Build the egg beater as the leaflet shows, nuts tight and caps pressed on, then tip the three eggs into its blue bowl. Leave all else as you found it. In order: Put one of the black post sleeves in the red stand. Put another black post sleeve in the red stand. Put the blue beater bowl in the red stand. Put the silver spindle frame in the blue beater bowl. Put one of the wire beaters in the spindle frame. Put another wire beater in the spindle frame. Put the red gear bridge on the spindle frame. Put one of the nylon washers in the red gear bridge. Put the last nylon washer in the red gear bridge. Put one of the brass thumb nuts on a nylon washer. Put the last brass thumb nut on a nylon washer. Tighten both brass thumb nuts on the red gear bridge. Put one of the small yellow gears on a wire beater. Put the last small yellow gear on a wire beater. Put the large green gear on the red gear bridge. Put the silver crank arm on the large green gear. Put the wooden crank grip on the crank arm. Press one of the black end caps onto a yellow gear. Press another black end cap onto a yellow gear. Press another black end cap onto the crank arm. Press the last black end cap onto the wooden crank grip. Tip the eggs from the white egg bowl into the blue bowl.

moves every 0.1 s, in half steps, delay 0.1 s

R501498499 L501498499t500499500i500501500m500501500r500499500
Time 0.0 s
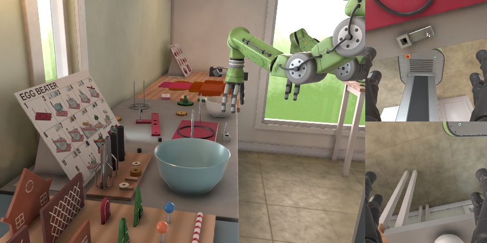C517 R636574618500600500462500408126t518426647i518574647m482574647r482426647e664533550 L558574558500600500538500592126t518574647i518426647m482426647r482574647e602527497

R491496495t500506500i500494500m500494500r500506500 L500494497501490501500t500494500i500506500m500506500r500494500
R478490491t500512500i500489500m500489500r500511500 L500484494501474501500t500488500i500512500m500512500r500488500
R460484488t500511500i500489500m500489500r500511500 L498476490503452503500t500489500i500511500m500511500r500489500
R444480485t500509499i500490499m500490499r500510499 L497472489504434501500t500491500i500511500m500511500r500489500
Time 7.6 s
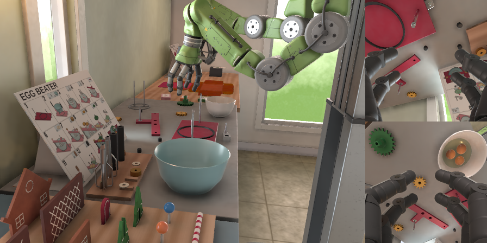C517 R533541650500600500574500433025t518479647i518520646m482520646r482479646e585500596 L507552525483598511444500417073t518544647i518455647m482455647r482545647e574530484

L429520445t500488500i500512500m500512500r500488500e468496488
L423524436503502503500t500488500i500512500m500512500r500488500
L421524432502504504500t500497499i500505499m500505499r500495499
L421524432502504504500t500487496i500520494m500520494r500480494
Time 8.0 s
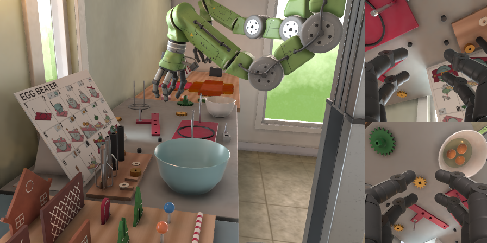C517 R533542650500600500574500433025t518479647i518520646m482520646r482479646e584500596 L493556515483598512443500418043t518528647i518470647m482470647r482530647e568530482

L420524434502502504500t500497500i500504500m500504500r500496500
L418526435502502504500t500493499i500510498m500510498r500490498
L418526435502504504500t500484495i500521492m500521492r500479492
L423524436t500502501i500496501m500496501r500504501
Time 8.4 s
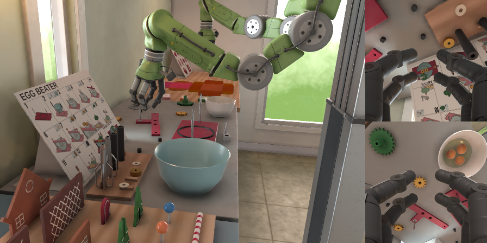C517 R533542650500600500574500433025t518479647i518520646m482520646r482479646e585500596 L476562501482597514441501419024t518521645i518481645m482481645r482519645e558528479

L430522443502502504500
L446518455i500485505m500485505r500515505
L464512468
L483504483
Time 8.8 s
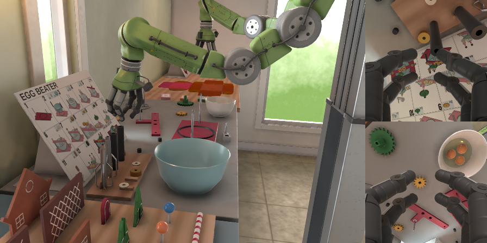C517 R533542650500600500574500433025t518479647i518520646m482520646r482479646e585500596 L461567490481597515439501421027t518522646i518479646m482479646r482521646e548524475

hold
L501498499500500503500
hold
hold
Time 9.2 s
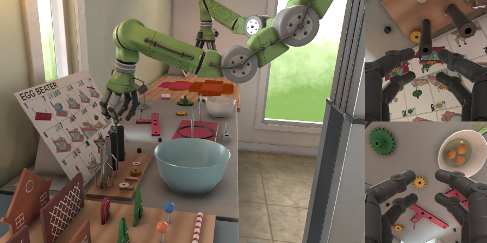C517 R533542650500600500574500433025t518479647i518520646m482520646r482479646e585500596 L458568488480597515439500421030t518523646i518477646m482477646r482523646e546523474

L497512503
L496524507
L496530507
L496528504
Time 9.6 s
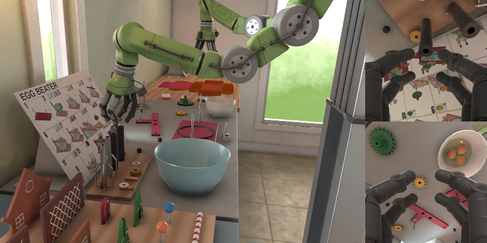C517 R533542650500600500574500433025t518479647i518520646m482520646r482479646e585500596 L457570489480597515439500421030t518523646i518477646m482477646r482523646e546523474

L497522503
L499516501
L500508500
L501506499
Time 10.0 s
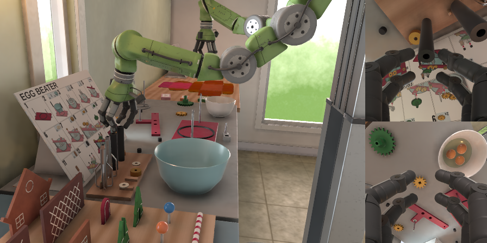C517 R533542650500600500574500433025t518479647i518520646m482520646r482479646e585500596 L456575490480597515439500421030t518523646i518477646m482477646r482523646e546523474

L501502499
hold
hold
Lt500498500i500502500m500502500r500498500
Lt500496500i500504500m500504500r500496500
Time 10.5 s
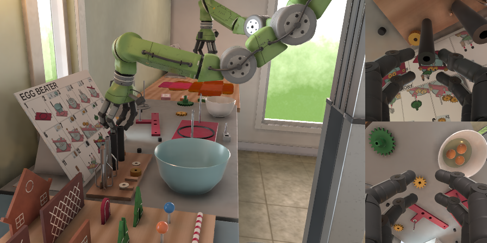C517 R533542650500600500574500433025t518479647i518520646m482520646r482479646e585500596 L456576490480597515439500421030t518523646i518477646m482477646r482523646e546523474

Lt500496500m500504500r500496500
Lt500496500i500504500m500504500r500496500
Lt500496500i500504500m500504500r500496500
Lt500496500i500504500m500504500r500496500
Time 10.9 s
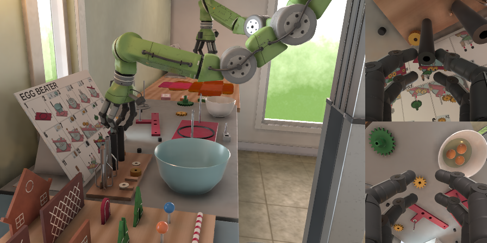C517 R533542650500600500574500433025t518479647i518520646m482520646r482479646e585500596 L456576490480597515439500421020t518518646i518482646m482482646r482518646e546523474

Lt500498500i500504500m500504500r500496500
Lt500501500i500499500m500504500r500496500
Li500499500m500504500r500496500
Lm500504500r500496500
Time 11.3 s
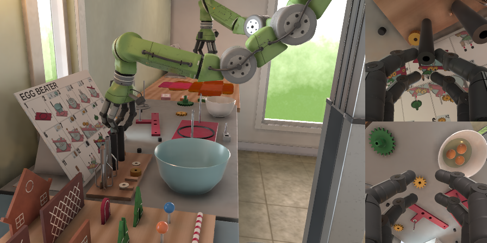C517 R533542650500600500574500433025t518479647i518520646m482520646r482479646e585500596 L456576490480597515439500421020t518517647i518482647m482486646r482514646e546523474

Lm500504500r500496500
Lm500504500r500496500
Lm500505500r500495500
Lm500505500r500495500
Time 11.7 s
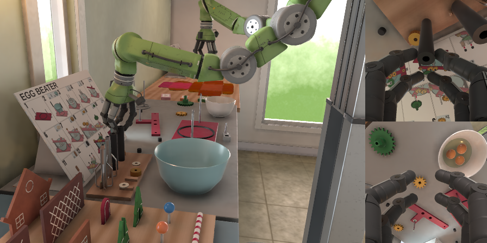C517 R533542650500600500574500433025t518479647i518520646m482520646r482479646e585500596 L456576490480597515439500421020t518517647i518482647m482491646r482509646e546523474

Li500501500m500502500r500498500
Lt500488495i500518493m500515492r500485492
Lt500498500i500503500m500503500r500497500
Lt500495499i500507498m500508497r500492497
Lt500484493i500523489m500523487r500477487
